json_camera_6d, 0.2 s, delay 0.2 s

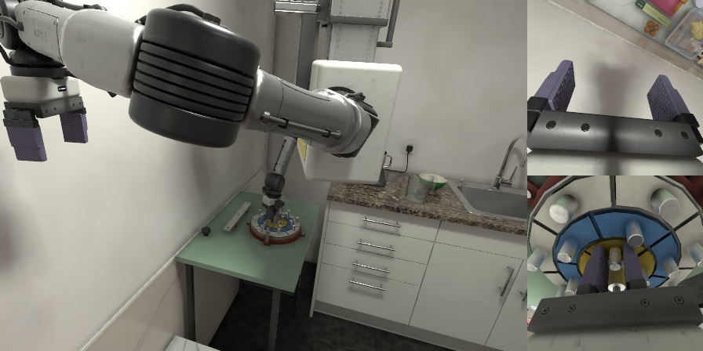R 42 191 1428, -6 93 36, 81 -17 56, 22. L -335 -52 480, -6 93 36, -3 36 -93, 94. Base. Camera 1572, 6 -93 -36
{"right": {"position": [0.042, 0.191, 1.428], "rotation": [-0.582, -0.324, 0.746, 0.811, -0.166, 0.561], "gripper": 0.022}, "left": {"position": [-0.335, -0.052, 0.480], "rotation": [0.998, 0.066, -0.008, -0.031, 0.362, -0.932], "gripper": 0.094}, "base": [0.000, 0.000, 0.000]}

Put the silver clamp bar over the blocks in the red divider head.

{"right": {"position": [0.024, 0.144, 1.417], "rotation": [-0.490, -0.342, 0.802, 0.870, -0.130, 0.476], "gripper": 0.056}, "left": {"position": [-0.335, -0.052, 0.480], "rotation": [0.998, 0.066, -0.008, -0.031, 0.362, -0.932], "gripper": 0.094}, "base": [0.000, 0.000, 0.000]}
